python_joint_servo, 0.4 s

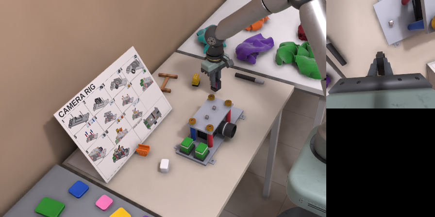R joints 40 41 36 100 -31 49 28, 555 -130 70, 0 0 -100, 32 95 0, 16. Torso joints 486. Base. Camera -24 941 1063, 47 -57 -68, -83 -55 -10
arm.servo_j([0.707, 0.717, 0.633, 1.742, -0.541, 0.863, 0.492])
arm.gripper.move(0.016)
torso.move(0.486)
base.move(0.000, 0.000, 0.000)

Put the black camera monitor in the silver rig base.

arm.servo_j([0.838, 0.705, 0.833, 1.877, -0.674, 0.873, -0.085])
arm.gripper.move(0.009)
